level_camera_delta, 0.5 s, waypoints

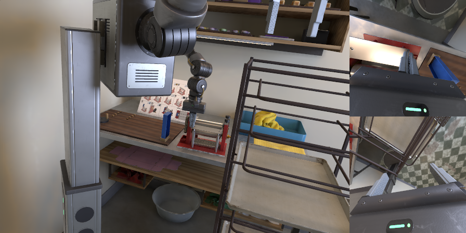R 268 -28 636, 0 100 0, 45 0 -89, 110. L 134 448 1236, 0 100 1, -97 0 26, 2. Base. Camera 1423, 3 32 95, 99 -10 0

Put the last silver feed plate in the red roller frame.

R500500500 L502506509498500499498 B500500500
